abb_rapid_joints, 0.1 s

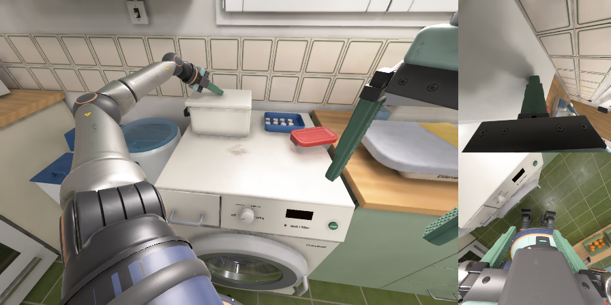R joints 142 2 -90 81 141 -98 83, 279 55 294, 0 0 -100, 0 -100 0, 80. L joints -22 94 30 63 -64 50 58, 510 662 170, 81 1 -59, 59 1 81, 0. Torso joints 269. Camera 92 67 439, 47 60 -64, 79 -62 0
T_ROB_R: MoveAbsJ [141.6,1.8,-90.3,81.2,141.2,-98.1,83.2], vmax, fine, tool0;
T_ROB_R: g_MoveTo 80.0;
T_ROB_L: MoveAbsJ [-22.2,94.4,30.3,63.3,-64.4,50.4,58.4], vmax, fine, tool0;
T_ROB_L: g_MoveTo 0.0;
Set_torso [268.9];

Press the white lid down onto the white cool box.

T_ROB_R: MoveAbsJ [141.6,1.8,-90.3,81.1,141.2,-98.1,83.1], vmax, fine, tool0;
T_ROB_L: MoveAbsJ [-22.9,95.1,29.8,63.8,-63.6,49.4,59.0], vmax, fine, tool0;
T_ROB_L: g_MoveTo 0.2;
